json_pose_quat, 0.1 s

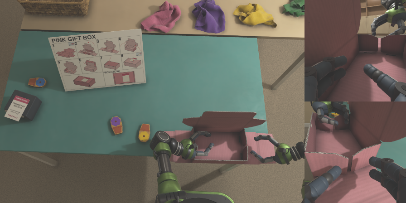R 411 -162 64, 35 85 -39, 94 -28 21, 46, tips 0 -32 146, 12 31 147, -12 30 147. L 427 54 70, 42 -88 -20, -90 -38 -21, 28, tips 0 23 145, 12 -22 146, -12 -23 146. Base. Camera 131 296 1309, 36 2 -93, 4 -100 0
{"right": {"position": [0.411, -0.162, 0.064], "rotation": [0.253, -0.635, -0.542, -0.489], "gripper": 0.046, "thumb": [0.000, -0.032, 0.146], "index": [0.012, 0.031, 0.147], "middle": [-0.012, 0.030, 0.147]}, "left": {"position": [0.427, 0.054, 0.070], "rotation": [0.278, 0.609, -0.482, 0.566], "gripper": 0.028, "thumb": [0.000, 0.023, 0.145], "index": [0.012, -0.022, 0.146], "middle": [-0.012, -0.023, 0.146]}, "base": [0.000, 0.000, 0.000]}

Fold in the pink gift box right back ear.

{"right": {"position": [0.413, -0.139, 0.046], "rotation": [0.328, -0.588, -0.587, -0.450], "middle": [-0.012, 0.031, 0.147]}, "left": {"position": [0.425, 0.052, 0.064], "rotation": [0.289, 0.594, -0.473, 0.583], "thumb": [0.000, 0.024, 0.146], "index": [0.012, -0.022, 0.147], "middle": [-0.012, -0.022, 0.146]}}
